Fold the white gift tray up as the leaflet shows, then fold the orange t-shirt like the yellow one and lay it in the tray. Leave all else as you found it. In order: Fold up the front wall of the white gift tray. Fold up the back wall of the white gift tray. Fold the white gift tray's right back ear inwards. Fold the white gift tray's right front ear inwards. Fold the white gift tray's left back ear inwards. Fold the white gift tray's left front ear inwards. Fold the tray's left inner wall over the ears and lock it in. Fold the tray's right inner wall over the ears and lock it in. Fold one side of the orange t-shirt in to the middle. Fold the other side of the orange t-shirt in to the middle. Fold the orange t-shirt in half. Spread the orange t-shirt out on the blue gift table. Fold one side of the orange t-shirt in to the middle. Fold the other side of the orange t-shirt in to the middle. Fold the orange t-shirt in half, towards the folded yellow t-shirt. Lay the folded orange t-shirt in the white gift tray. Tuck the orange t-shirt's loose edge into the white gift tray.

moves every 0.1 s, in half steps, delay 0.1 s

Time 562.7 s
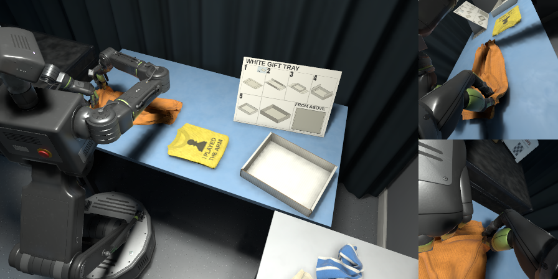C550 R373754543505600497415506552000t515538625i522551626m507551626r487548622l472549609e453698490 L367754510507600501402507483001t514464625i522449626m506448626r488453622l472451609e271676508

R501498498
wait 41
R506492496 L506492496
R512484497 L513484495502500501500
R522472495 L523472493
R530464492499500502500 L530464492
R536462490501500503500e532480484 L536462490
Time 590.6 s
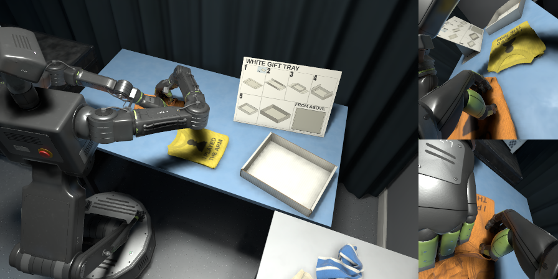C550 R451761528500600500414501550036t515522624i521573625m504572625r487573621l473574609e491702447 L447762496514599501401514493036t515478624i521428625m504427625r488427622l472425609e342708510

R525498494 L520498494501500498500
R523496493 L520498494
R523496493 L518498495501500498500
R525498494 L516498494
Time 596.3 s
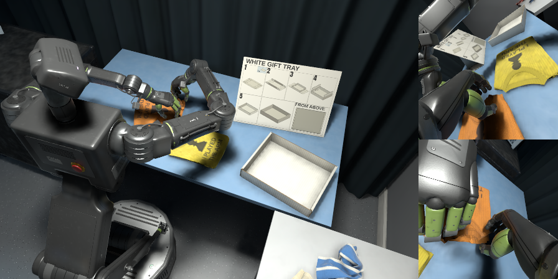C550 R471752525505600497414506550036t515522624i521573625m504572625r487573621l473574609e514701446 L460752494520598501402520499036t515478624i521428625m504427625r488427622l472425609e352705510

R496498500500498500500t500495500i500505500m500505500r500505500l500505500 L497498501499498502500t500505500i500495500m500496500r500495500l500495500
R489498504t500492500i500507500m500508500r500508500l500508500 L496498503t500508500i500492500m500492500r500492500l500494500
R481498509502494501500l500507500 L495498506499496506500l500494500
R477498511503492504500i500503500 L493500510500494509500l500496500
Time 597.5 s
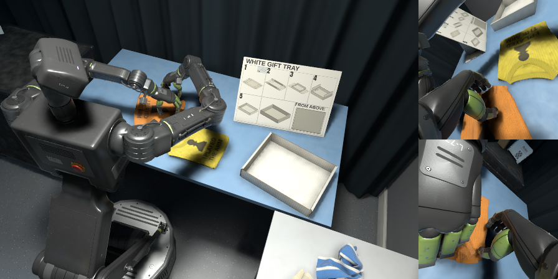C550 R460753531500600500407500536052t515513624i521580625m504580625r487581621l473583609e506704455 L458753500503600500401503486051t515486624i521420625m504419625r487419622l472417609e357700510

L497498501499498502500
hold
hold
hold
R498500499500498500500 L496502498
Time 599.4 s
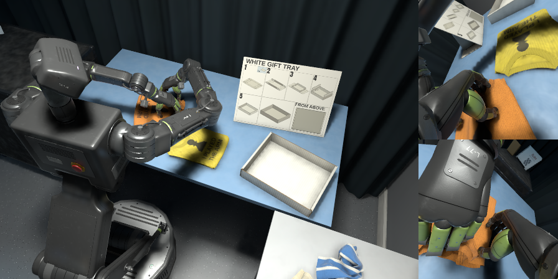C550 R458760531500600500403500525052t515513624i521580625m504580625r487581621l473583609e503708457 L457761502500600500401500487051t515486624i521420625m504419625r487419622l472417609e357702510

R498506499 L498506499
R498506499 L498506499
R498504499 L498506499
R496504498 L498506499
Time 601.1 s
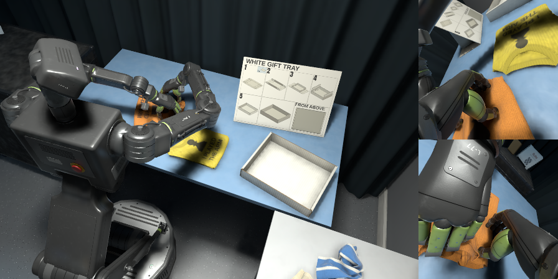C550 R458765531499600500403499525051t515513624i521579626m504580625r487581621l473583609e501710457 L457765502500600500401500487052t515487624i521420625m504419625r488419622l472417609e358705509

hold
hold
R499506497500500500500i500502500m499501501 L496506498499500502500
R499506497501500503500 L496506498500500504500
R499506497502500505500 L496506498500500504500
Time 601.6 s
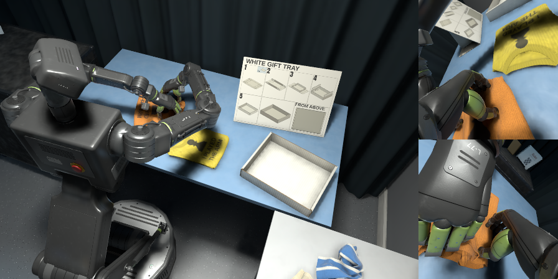C550 R458765532498600501403498525052t515513624i521580625m504580625r487581621l473583609e501710457 L457765502499600500401499487052t515487625i521420625m504420625r488419622l472417609e358704509

R499506497501500507500 L496506498498500504500t501501500m500499500
Ri500502500 L496506500498500504500
R499506497 Lt501501499
hold
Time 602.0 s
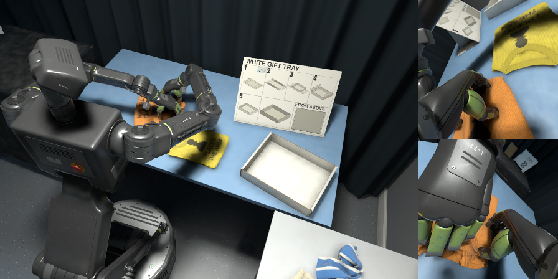C550 R458765532495600502403494525052t515513624i521580625m504581626r487581621l473583609e502711456 L457765502497600500401497487052t515486625i521420625m504419625r487419622l472417609e359704509

Rm500500499
Rt501500500i499502499
hold
Ri499502500
hold
Rt500505501i500496501m500496501r500495500l500495500 Lt500496501i500505500m500505500r500505500l500506500
R495506497499500497500t500505500 L494506499t500495500
R492506498i501495500m500495500r500495500l500495500 L490508498i500505500m500505500r500505500l500505500
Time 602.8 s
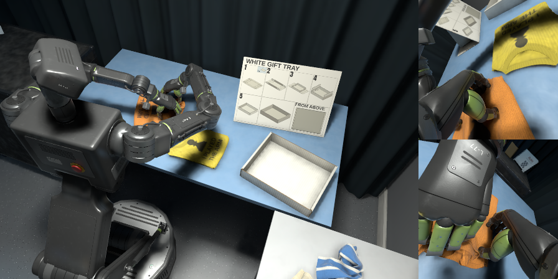C550 R459765531495600502403495525052t515514624i520581625m504580625r487580622l473581609e502711456 L457765502497600500401497487051t515486624i521420625m504420625r487420622l472419609e359704509

R489506499499500497500t500505500i501495500m500494500r500495500l500495500 L488506497t500495500i500505500m500505500r500505500l500505500
R491506500i500495500m500494500r500495500l500495500 L487506499i500505500m500505500r500505500l500505500
R492506498t500504500i500495500m500495500r500495500l500495500 L489508499t500496500i500505500m500505500r500505500l500505500
R492506498t500505500i500495500m500494500r500495500l500495500 L489508499t500496500i500505500m500505500r500505500l500505500
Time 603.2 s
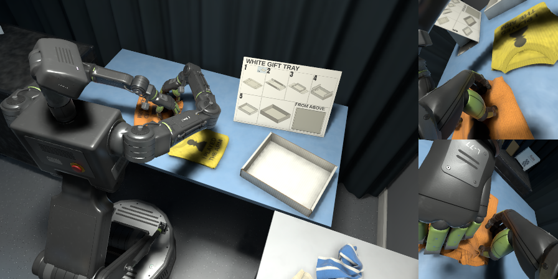C550 R457765532497600501403497525042t515517625i521575625m504574626r487572622l473574609e501711457 L456765502497600500401497487041t515482624i521425625m504426625r487427622l473426609e358704509

R492506498t500506500i500495500m500494500r500495500l500495500 L487506499t500496500i500505500m500505500r500505500l500505500
R494506499i500495500m500494500r500495500l500495500 L487506499t500496500i500506500m500505500r500505500l500505500
R494506499t500507499i500495500m500494499r500495500l500495500 L487508499t500496500i500506500m500505500r500505500l500505500
R494508499t500507499i500495500m500494499r500495500l500495500 L487508499t500496500i500507500m500505500r500505500l500505500
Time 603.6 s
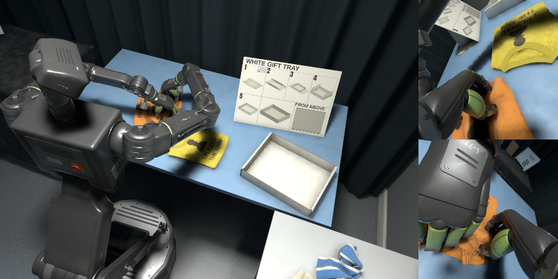C550 R456765532497600501403497525035t515519625i521569625m504568626r487566622l473568609e501711457 L454765502497600500401497487033t515478624i521429626m504432625r487433622l473432609e357704509

R492506498t500507500i500495500m500494500r500495500l500495500 L487508499t500496500i500507499m500506499r500505500l500505500
R492506498i500495500m500495500r500495500l500495500 L487508499t501496500i500508499m500506499r500506500l500505500
R494508499t500506500i500495500m500494500r500495500l500495500 L486508496t501495500i500508499m500505500r500506500l500505500
R494508499t499508500i500494500m500494500r500495500l500495500 L486508496t500495500m500505500r500506500l500505500
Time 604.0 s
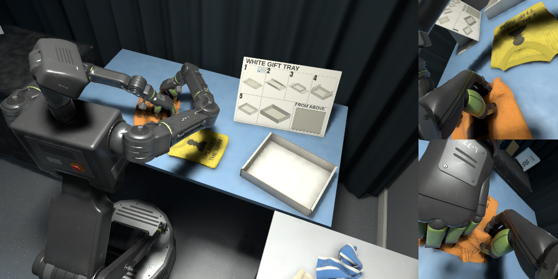C550 R454765532497600501403497525025t516523625i521564626m504562626r487560622l473562609e500711458 L453765502497600500401497487025t515475624i521434626m504437625r487439622l473439609e356704510

R491506500t499504499i500494499m500494499r500495500l500495500 L488508497t500495500i500501500m500505500r500506500l500505500
R491506500i500493500m500493499r500495500l500495500 L488508497t501494500m500506500r500506499l500505500
R494508499i500494500m500493499r500495500l500495500 L487508499t501493499m500506499r500507499l500505500
R494506499i500494500r500495500l500495500 L486508498t501493500m500508499r500507499l500505500
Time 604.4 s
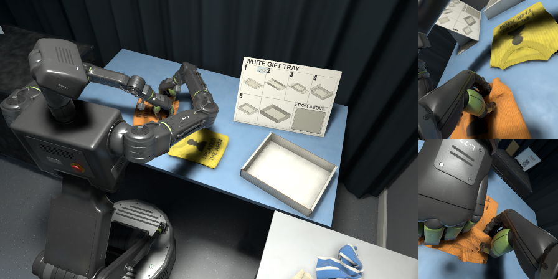C550 R453764533497600501403497525019t516523625i521558626m504556626r487554622l473555609e499711458 L452765501497600500401497487019t514472625i521435626m504441626r487445622l472445609e354704510

R494506499i500493499m500494499r500495500l500495500 Lt501491498i500507498m500505498r501500499l500499500
Ri500493499m500494500 Lt503477493i500515496m501508496r501500499
Ri500493498m500494499 Lt504464485i499521493m501512494r501501499l500499500
Rt500514498m501497498 L493508497t505463482i499520492m501513493
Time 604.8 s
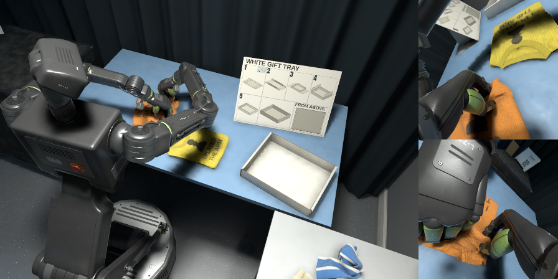C550 R452764533497600501403497525015t516521625i521553626m503551626r487548622l472549609e499711459 L451764501497600500401497487012t515468624i521439625m503443626r487446622l472446609e353703510

Rt501529493i499488495m501494496 Lt505466483
Rt503541485i498483491m501491494 Li499519492m502514493
Rt504542482i498480490m501489494 Lr500503499
R498508499 Lt505467483m501515493r500504499l500501500
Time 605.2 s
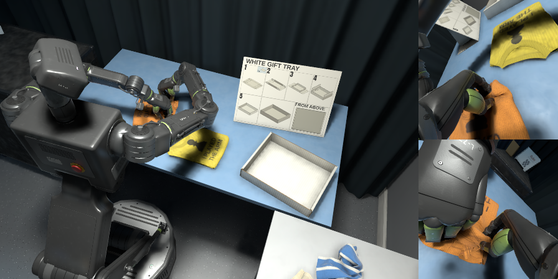C550 R452764533497600501403497525007t516527625i522550625m503549625r487547622l473549609e499711459 L451765501497600500401497487007t515463623i521441625m503442626r487446622l472446610e353703510

Ri498479490m503489495
Rt504539483
Rt504540483i498478489 Li500520492
Ri498478489 Ll501501499
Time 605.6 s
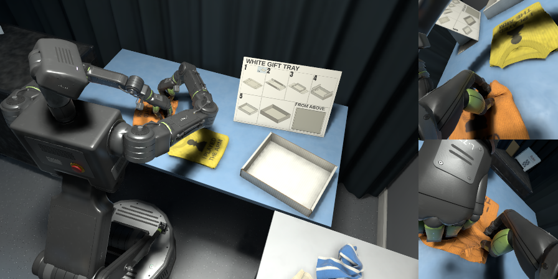C550 R452764533497600501403497525005t516529624i520550625m502548625r487547622l473549609e499711459 L451765501497600500401497487006t515463623i520441625m502443626r487447622l472447610e353703510

Rt504541482m503489494
Lt504466483m502515493l500501500
Ll500501500
Lr501504499
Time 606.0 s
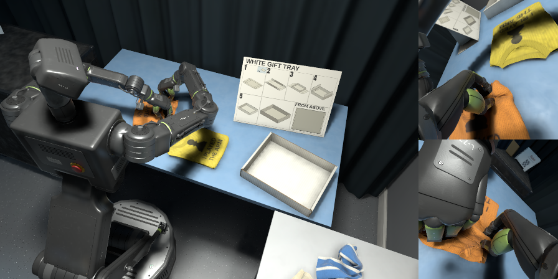C550 R452764533497600501403497525005t517529625i521550626m504549626r487547622l473549609e499711459 L451765501497600500401497487006t515464624i523442625m502443626r487447622l473448609e353703510

Lm503515494l500501500
hold
R499506497 L495506497t504465483
R499504497 Li496520492l500501500
R498502499 L495502496m502515493
R498496499500498500500 L494496495
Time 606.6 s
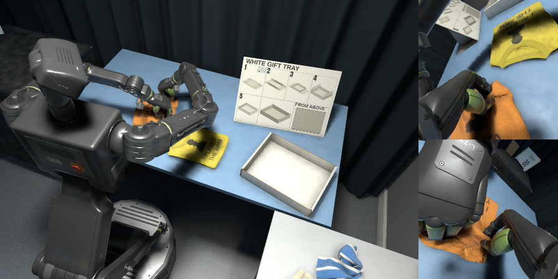C550 R452764533497600501403497525005t517529625i522550626m505549626r487547622l473549609e499711459 L451764502497600500401497487006t515464624i521442625m502444627r487448623l472449609e353703510

R498492499 L495492497m503516493l500501500
R496488498m500487493 L496488498499498502500t504467483i504521491m504516492r500504499
R496484498 L497486496t504467483i504522491l500502500
R498482499 L495482496
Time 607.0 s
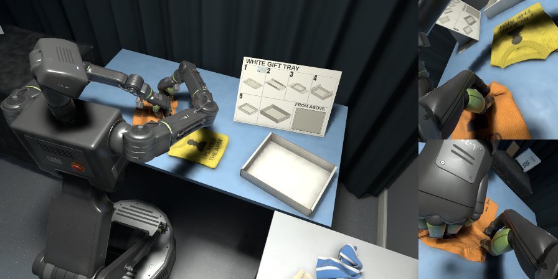C550 R452763533497600501403497524005t517530625i522550626m505549626r487547622l473549609e499711459 L450763502496600499401496486003t516461623i516441625m503444628r487449623l472449610e353702510

R498480499 L495480497
R496478500 L495480497
R494478499498502499500 L495478497
R493476501 L492476498501498498500
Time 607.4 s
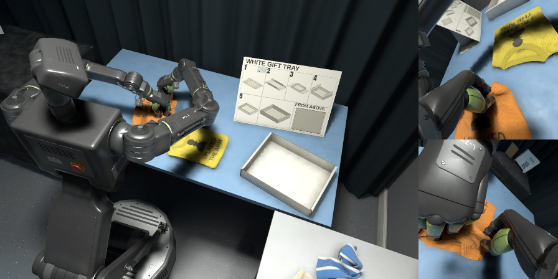C550 R451759533497600501403497524005t517530625i522551626m504549626r487547622l473549609e500709459 L449759501496600499401496486003t518461623i519441626m505444628r486450623l472451610e352700511

R491474500 L489476499
R489474499 L489476499
R487474500501502498500 L487474499501500498500
R487472500501504498500 L487474499
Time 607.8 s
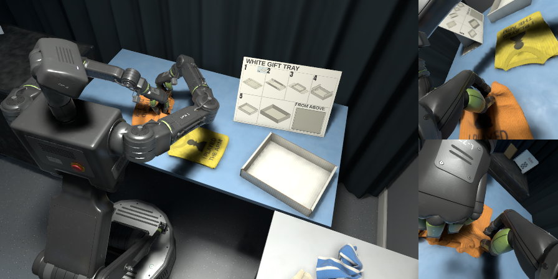C550 R450755533497600500403497525005t517530625i522551626m504549626r487547622l473549609e500707460 L448755501497600500401497485003t518461623i519441626m505444628r486450623l472451610e350698511

R487472500 L486474498499498497500
R488474501501502498500 L487474499499498497500
R489480499 L490478498501498498500
R494486499500502500500 L492486498
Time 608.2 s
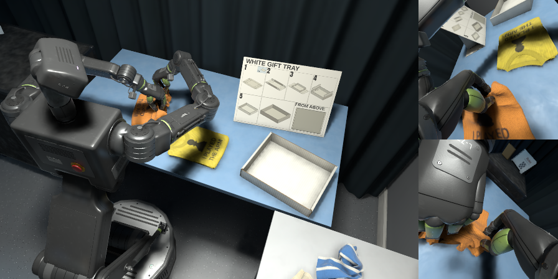C550 R447749533498600501404498527005t517530625i522551626m504550626r487547622l473549609e500705460 L445749501499600499401498485003t518461623i519441626m505444628r486450623l472451610e347695512

R496492498 L496492498501500498500
hold
L499498497
hold
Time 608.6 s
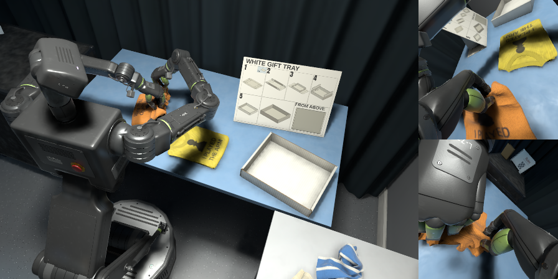C550 R446747533498600501404498528005t517530625i522551626m504550626r487547622l473549609e500704461 L445748502500600500401500485003t518461623i519441626m505444628r486450623l472451610e346694512

hold
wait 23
R494492499 L495492497
R488484501 L489484499
R479472501499502497500e493478510 L482472500501500498500
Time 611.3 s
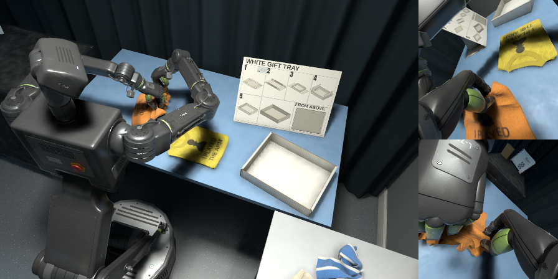C550 R446747533498600500404498528005t517530625i522551626m504550626r487547622l473549609e500704461 L444747502499600500401499485003t518461623i519441626m505444628r486450623l472451610e345694512

R475462502 L476462500500500496500
R473454501 L473456501
R476454500500502500500 L473454501501500498500
R480454500501504498500 L478452499502502496500
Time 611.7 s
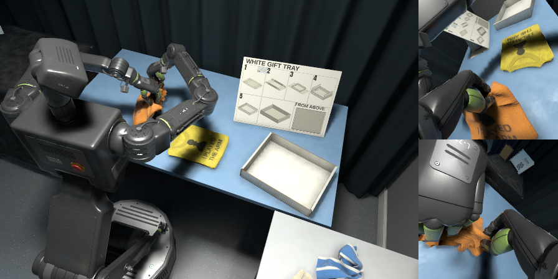C550 R442740534499600500404499529005t516530625i522551626m504550626r487547622l473549609e498699463 L440740502502600500401502485003t518461623i519441626m505444628r486450623l472451610e340691512

R486452498 L484452497500502496500
R490452498499502497500 L487452499500502496500
R495452497 L490452498
R497452496498504499500 L493452497501502498500
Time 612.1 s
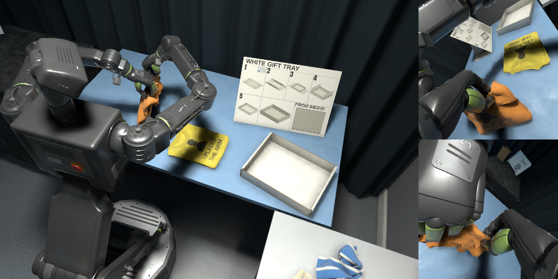C550 R438730534500600500405500531005t516530625i522551626m504550626r487547622l473549609e497694465 L436730502505600500401505486003t518460623i519441626m505444628r486450623l472451610e335686511

R502450496 L495452496502502496500
R502450496499502497500e499466502 L495450496500502496500
R503450495500502496500 L495448496500504496500
R504452495 L495450496
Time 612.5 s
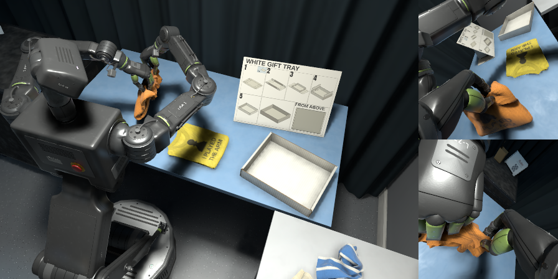C550 R438720533501600499405501533005t516531625i522551626m504550626r487547622l473549609e497688465 L435720502507600501401507488003t518460623i519441626m505444628r486450623l472451610e333682511

R508454497499502497500 L495456496501504498500
R508464497 L497464496
R506476496 L497478496501502498500
R504490497500502500500 L500488496
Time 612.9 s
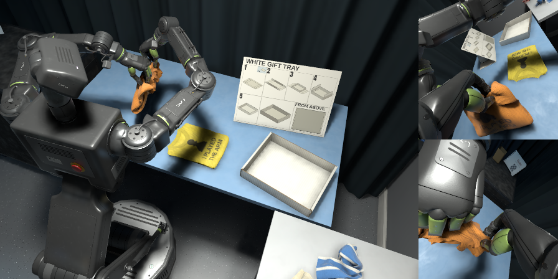C550 R440710532503600498406503534005t516531625i522551626m504550626r487547622l473549609e496683465 L435711501509600501401509491003t518460623i519441626m505444628r486450623l472451610e332678510

R501496498
hold
hold
hold
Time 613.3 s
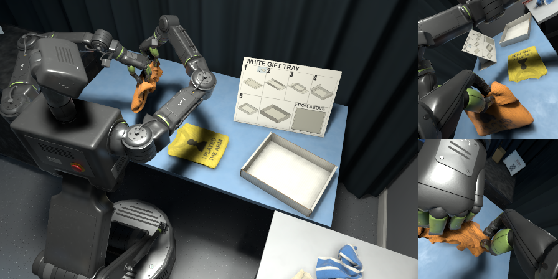C550 R440709532503600498406503535005t516531625i522551626m504550626r487547622l473549609e497682465 L435709501510600501401510492003t518460623i519441626m505444628r486450623l472451610e332678510

hold
hold
hold
hold
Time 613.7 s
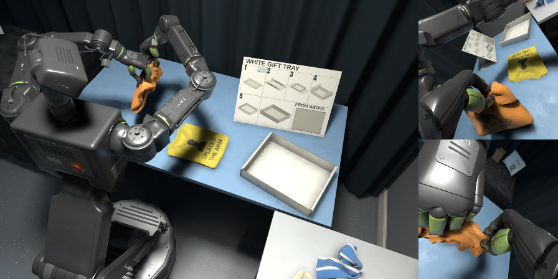C550 R440709532503600498406503534005t516531625i522551626m504550626r487547622l473549609e497682465 L435709501510600501401510492003t518460623i519441626m505444628r486450623l472451610e332678510

hold
hold
B500497498
B500490493
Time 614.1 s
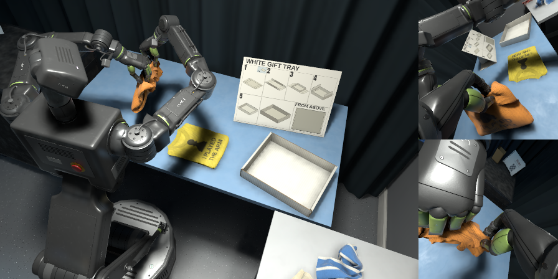C550 R440709532503600498406503534005t516531625i522551626m504550626r487547622l473549609e497682465 L435709501510600501401510492003t518460623i519441626m505444628r486450623l472451610e332678510

L502498496 B501481487
B501473482
B501464476
B502457471
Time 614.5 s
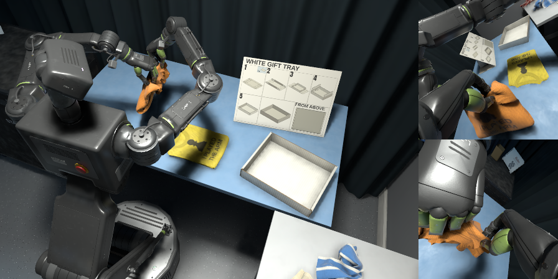C550 R451709529503600498407504538005t516531625i522551626m504550627r487547622l473549609e506682459 L444709498510599500401510495003t518460623i519441626m505444628r486450623l472451610e343678511

B502451466
B501445462
B501441460
B501438458
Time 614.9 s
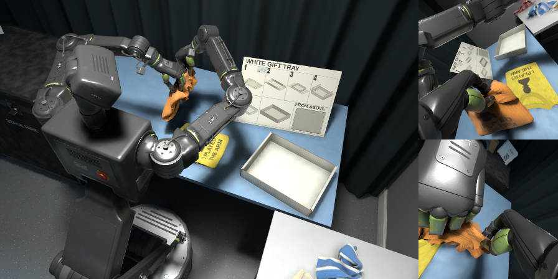C550 R484709517503600498412504547005t516531625i522551626m504550627r487547622l473549609e531682442 L474710487510600499401510505002t519460623i519441626m505444628r486450623l472451610e374678509

B501437457
B501436456
B501438457
B501439458
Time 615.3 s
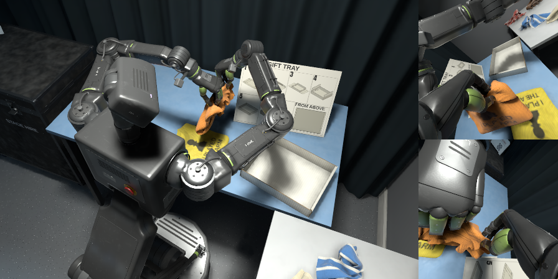C550 R524709496502600498419503558005t515531625i522551626m504550627r487547622l473549609e561682416 L511709467510600498402510518002t519460623i519441626m505444628r486450623l472451610e414678503

Lm500516492 B501442461
B502447464
Li501523490 B502453467
Lt501468483r501503499 B501459472
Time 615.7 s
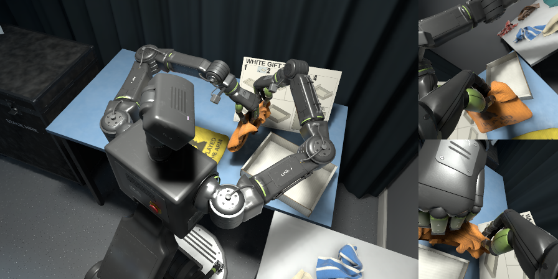C550 R559709471502600497426503568004t514531624i522551626m504550627r487547622l473549609e585682388 L542709445509600497405510530001t519460623i518441626m503445628r486450623l472451610e450678493

Lm503515492 B501467477
B501475482
Lt499467483 B501483488
B500492495
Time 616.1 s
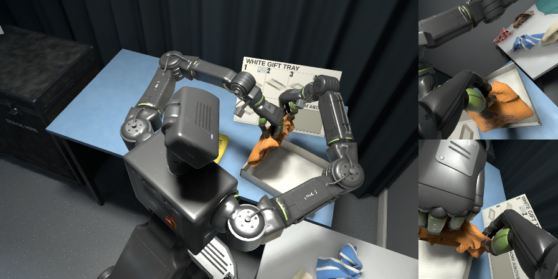C550 R578709455502600497432503573004t514531624i522550626m504550627r487547622l473549609e598682370 L559709430509600497408510537001t523460623i523441626m508446627r487450623l472451610e470678484

hold
hold
hold
hold
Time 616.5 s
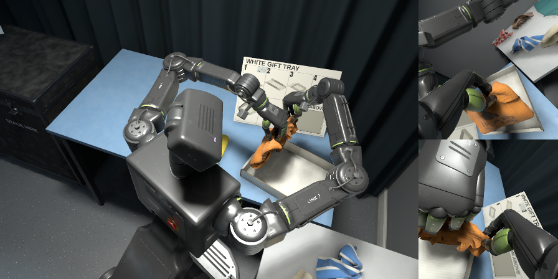C550 R579709453502600497432503573004t514531624i522550626m504550627r487547622l473549609e599682368 L560709428509599496408510538001t523460624i523441626m509446627r487450623l472451610e473678483

hold
hold
hold
hold
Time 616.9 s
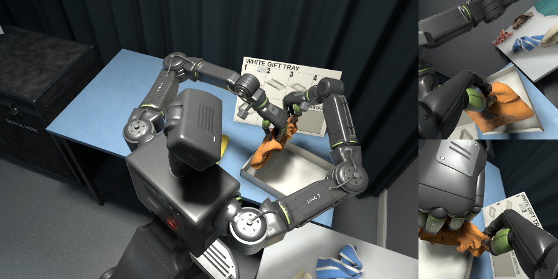C550 R580709453502600497432503573004t514531624i522551626m504550627r487547622l473549609e599682368 L561709428509600496408510538001t523460624i523441626m509446627r487450623l472451610e473678483

R498498499 L498498499
hold
R501500498 L499500497
R505502498 L504502497
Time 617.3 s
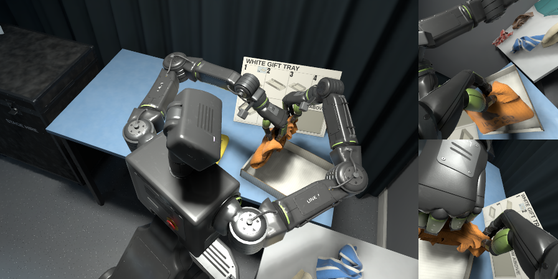C550 R579709453502600497432503573004t514531624i522550626m504550627r487547622l473549609e599682368 L561709428509600496408510538001t523460624i523441626m509446627r487450623l472451610e473678483

R512506499 L510506498
R520512500500498500500 L518512500501502503500
R524516500 L522518499
R524520500 L522522499501502503500
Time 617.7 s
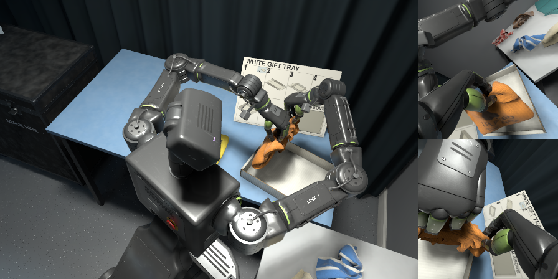C550 R582711453502600497432503573004t514531624i522550626m504550627r487547622l473549609e599683368 L563711428508600497408509538001t523460624i523441626m509446627r487450623l472451610e476678482

R521522499501500498500 L518524500501502503500
R514522498 L512524499
R510524498 L505524498
R507526499 L504526497
